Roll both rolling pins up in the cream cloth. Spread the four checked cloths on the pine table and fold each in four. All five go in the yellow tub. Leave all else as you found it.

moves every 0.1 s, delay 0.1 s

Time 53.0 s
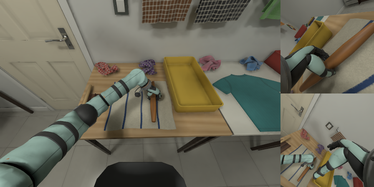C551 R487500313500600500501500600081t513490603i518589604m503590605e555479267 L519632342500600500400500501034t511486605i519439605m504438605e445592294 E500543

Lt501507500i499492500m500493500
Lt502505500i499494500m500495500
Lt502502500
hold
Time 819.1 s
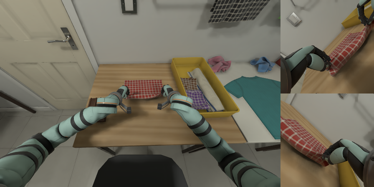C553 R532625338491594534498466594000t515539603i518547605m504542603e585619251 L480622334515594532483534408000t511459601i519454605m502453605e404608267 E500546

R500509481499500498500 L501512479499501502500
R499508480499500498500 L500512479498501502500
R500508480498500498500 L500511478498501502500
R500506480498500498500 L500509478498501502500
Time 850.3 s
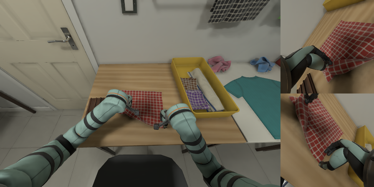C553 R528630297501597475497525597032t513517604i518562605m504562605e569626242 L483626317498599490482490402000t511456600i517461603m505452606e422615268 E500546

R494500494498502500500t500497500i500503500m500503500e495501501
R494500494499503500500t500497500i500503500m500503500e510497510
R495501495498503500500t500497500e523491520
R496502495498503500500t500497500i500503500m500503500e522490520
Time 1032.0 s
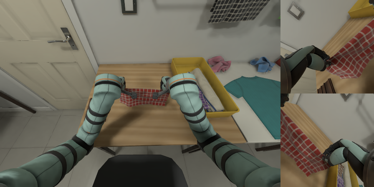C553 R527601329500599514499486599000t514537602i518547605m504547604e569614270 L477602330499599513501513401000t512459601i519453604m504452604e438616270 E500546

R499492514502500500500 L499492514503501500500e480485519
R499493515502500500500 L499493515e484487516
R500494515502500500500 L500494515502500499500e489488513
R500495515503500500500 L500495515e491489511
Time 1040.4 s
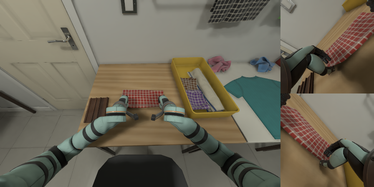C553 R528633326500597523499477597023t513521604i517557605m504557605e586619251 L478632326500598522500522402023t513479604i518443606m503443605e416619258 E500546

R500498495495500500500t500498500i500502500m500502500 L499499495495500500500t500502500i500499500m500499500
R500498495495500500500t500494500i500506500m500506500e497500503 L500498496495500500500t500506500i500494500m500494500
R500499495494500500500t500498500i500502500m500502500 L500498495494500500500t500502500i500498500m500498500
R500500495493500500500t500493500i500506500m500506500 L500500495493500500500t500507500i500493500m500493500
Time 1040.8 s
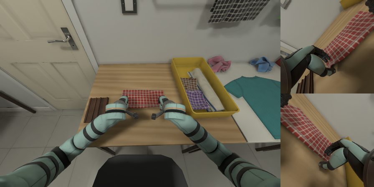C553 R528633324500599514499486599033t512517604i517562605m504562605e584619251 L478632324500599514500514401033t513483604i518438606m503438605e418620258 E500546

R500500495492500500500t500495500m500505500 L500501495492500500500t500505500
R500501495492500499500 L500501495492500500500
R500501496493500499500 L500501495493500500500
R500501497 L500501496
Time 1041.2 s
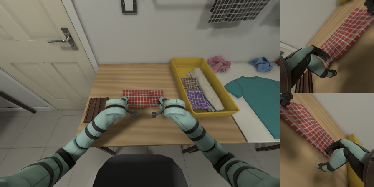C553 R528634321500600502499498600043t512512604i517567605m504568605e580620252 L478633322500600502500502400043t512488604i518433606m503433605e423621257 E500546

R500501497499500500500 L500501497
R500501497 L500501498
R500499498t500499500i500501500m500501500 L500499498t500501500i500499500m500499500
R500493499 L500493499
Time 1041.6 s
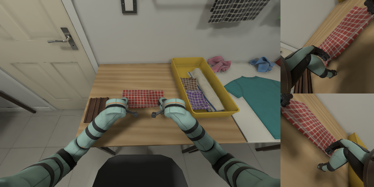C553 R528635320500600500499500600044t512511604i517567605m504568605e579621251 L478634321500600500500500400044t512489604i518433606m503432605e424621256 E500546

R500486500t500498500i500502500m500502500 L500486500t500502500i500498500m500498500
R500480499i500502500 L499480499e510499506
R500479499 L500479499e512500506
R499486499 L500486499e509500504
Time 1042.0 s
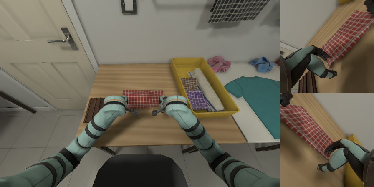C553 R528628320500600500499500600047t512510604i518569605m504570605e577621253 L478628321500600500500500400047t512490604i518431606m503431605e426622257 E500546

Le504499502
R500498499
hold
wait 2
R499498502500497500500 L501497500500503500500
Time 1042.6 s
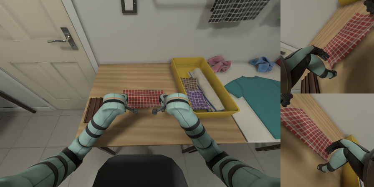C553 R528626320500600500499500600047t512509604i518569605m504570605e574621254 L478626321500600500500500400047t512491604i518431606m503430605e428622258 E500546

R498496506500493500500e511493510 L503497500500508500500
R497495509500489500500 L505497501500512500500
R497496511500486500500 L506496501500515500500
R496496512500485500500 L507496501500516500500
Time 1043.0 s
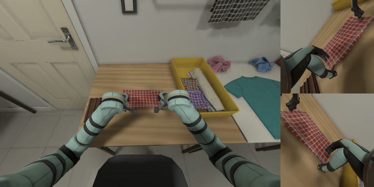C553 R527625324500600500486500599047t512509604i518569605m504570605e578619257 L479625321500600500486500401047t512491604i518431606m503430605e426620260 E500546

R495495512500485501500 L507497501500516500500
R495495511500485501500 L507497502500516500500
R494496511501485500500 L507497502500516499500
R494497511501485500500 L507498502500516499500
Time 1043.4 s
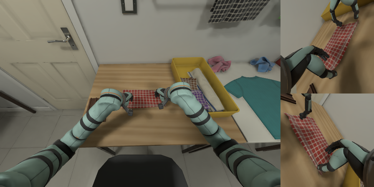C553 R525624329500600500463500593047t512509604i518569605m504570605e583614263 L483625322499600500462499407047t512491604i518431606m503430605e420617264 E500546

R494497511500485501500 L507498502500517500500
R493497511500485501500 L508498502500516500500
R492498511500485500500 L508498502500516499500
R493498511500485500500 L508498502500516499500
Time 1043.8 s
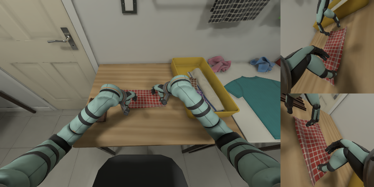C553 R522624335500600500442500582047t512509604i518569605m504570605e584610269 L486624323499600500440499420047t512491604i518431606m503430605e417613269 E500546

R493498511500485500500 L508498503500516500500
R492499511500484500500 L509499503500516500500
R490499512500484501500 L509498504500516499500
R489499513500485501500 L509499505500516499500
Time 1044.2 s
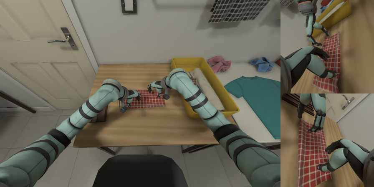C553 R519624340500600500424501565047t512509604i518569605m504570605e584606275 L490624325500600500422500438047t512491604i518431606m503430605e416610273 E500546

R489499513501485500500 L509500505500516500500
R488500512501484500500 L510500505500516500500
R487501511500484500500 L511500505500516499500
R487501511500484500500 L511500504500516499500
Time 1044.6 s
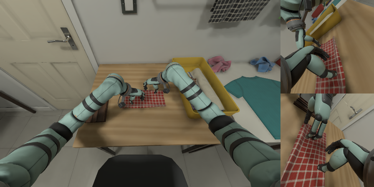C553 R513624346500600500411500545047t512509604i518569605m504570605e579601282 L495625328500600499409500459047t512491604i518431606m503430605e418607278 E500546

R487502509501485500500 L510501503501516499500
R486503507501485500500 L511502502501516499500
R486504504500484500500 L511502502500516499500
R486509502500483501500 L511508501500517499500
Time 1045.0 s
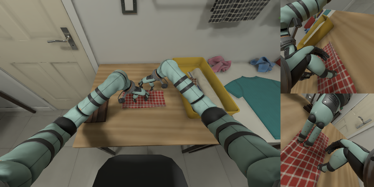C553 R507626350500600500402500522048t512509604i518569605m504570605e572597288 L500626329501600500401501483047t512491604i518431606m503430605e422604283 E500546

R487514500500484501500 L511514500500516499500
R491516499501490500500 L507516499500510500500
R496515498501496500500 L503515498501504500500e509506496
R499508498 L501509498e506505496
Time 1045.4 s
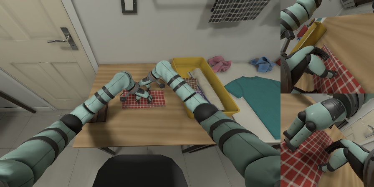C553 R503633351499600500400499503048t512509604i518569605m504570605e564595291 L503633329502600499400502503047t512491604i518431606m503430605e427603284 E500546

L500501499500500500500e503501499
R501499499
hold
hold
hold
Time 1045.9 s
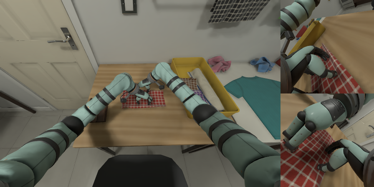C553 R503635351499600500400499502048t512509604i518569605m504570605e563596291 L503635330502600499400502503047t512491604i518431606m503430605e428605283 E500546

hold
R501498498
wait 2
R500498499
hold
R500499499 L500500499
